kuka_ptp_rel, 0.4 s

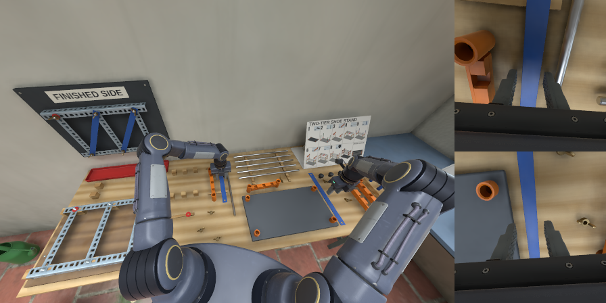R joints 21 51 -10 70 -13 51 -40, 537 -446 879, 0 0 -100, 35 -94 0, 38. L joints 18 68 33 81 -67 57 66, 546 153 819, 0 0 -100, 35 -94 0, 37. Torso joints 580. Base. Camera 52 15 1593, 67 14 -73, 20 -98 0

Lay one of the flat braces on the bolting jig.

L: PTP_REL {A1 -0.12, A2 0.20, A3 -0.10, A4 -0.15, A5 0.03, A6 0.02, A7 0.04}
L: GRIP(0.0)
